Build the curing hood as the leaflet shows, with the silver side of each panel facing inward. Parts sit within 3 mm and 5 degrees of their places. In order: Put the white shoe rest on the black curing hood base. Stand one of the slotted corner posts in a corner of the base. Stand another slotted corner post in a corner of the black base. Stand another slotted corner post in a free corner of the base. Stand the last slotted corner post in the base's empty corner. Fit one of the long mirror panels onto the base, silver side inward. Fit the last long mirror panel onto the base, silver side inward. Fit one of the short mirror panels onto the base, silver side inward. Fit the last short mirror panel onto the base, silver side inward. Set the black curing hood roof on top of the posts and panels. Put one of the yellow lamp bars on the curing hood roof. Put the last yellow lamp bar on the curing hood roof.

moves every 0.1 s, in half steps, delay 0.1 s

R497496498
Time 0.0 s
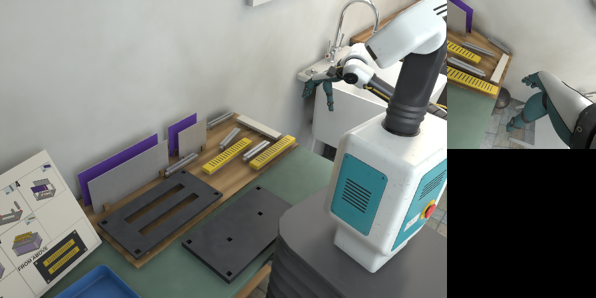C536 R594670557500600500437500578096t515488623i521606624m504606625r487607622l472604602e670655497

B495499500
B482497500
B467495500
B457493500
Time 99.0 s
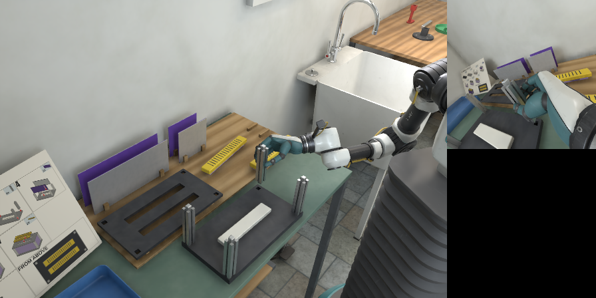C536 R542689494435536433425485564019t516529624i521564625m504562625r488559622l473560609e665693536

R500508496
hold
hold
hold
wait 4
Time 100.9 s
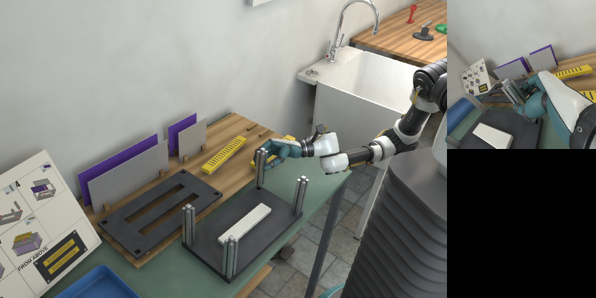C536 R542692494434534433426484565019t516529624i521564625m504562625r488559622l473560609e666694534

R501502498
R499504497
R499506497
R499508497
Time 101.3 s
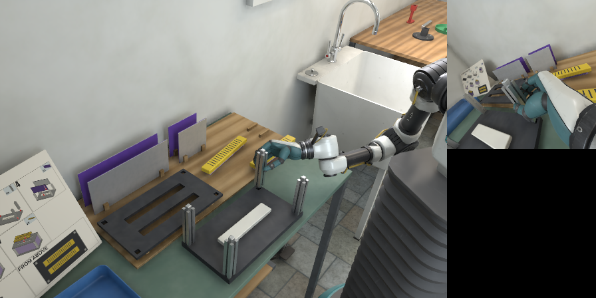C536 R542693494433533434427484566019t516529624i521564625m504562625r488559622l473560609e667694535

R500510496
R500512496
R501512498
R501508498
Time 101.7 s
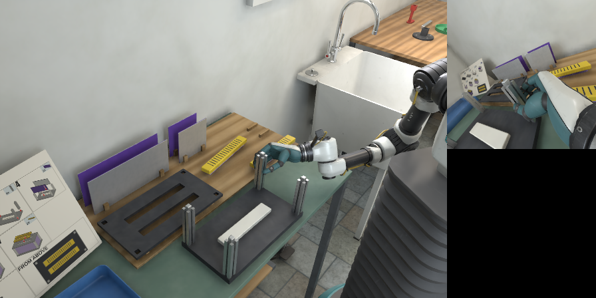C536 R542696494433533434427484566019t516529624i521564625m504562625r488559622l473560609e667694534

R499504497
hold
hold
Rt499508498i500495499m500498500r500498499
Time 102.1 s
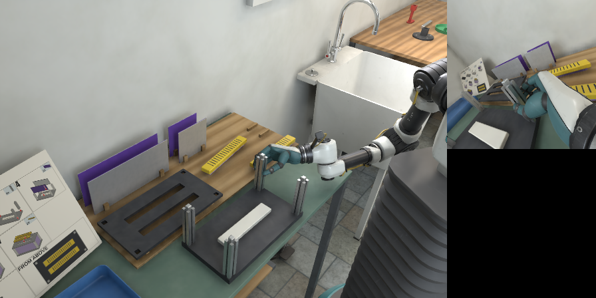C536 R542697494433533433427484566020t516529624i521564626m504562626r488559621l473560609e667694535

Rt499500500i500499500m500499500r500499500
Rt500498500i500502500m500502500r500502500l500502500
Rt500496500i500504500m500505500r500504500l500505500
Rt499491500i500510500m500511500r500512500l498515500
R499498497i500508500m500510500l499514500
Rt499495500i500505500m500506500r500510500l500510500
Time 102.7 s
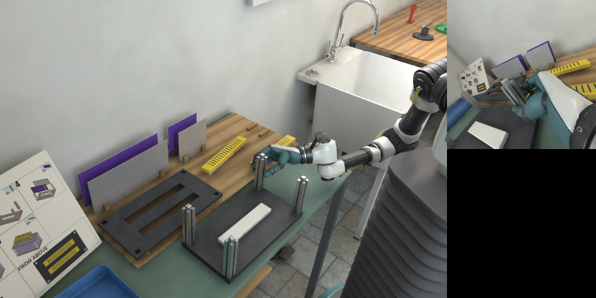C536 R542698494433533434427484566029t516525625i521569626m504567626r488564622l472566610e667694535

Rt500499500
hold
hold
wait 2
R503494502
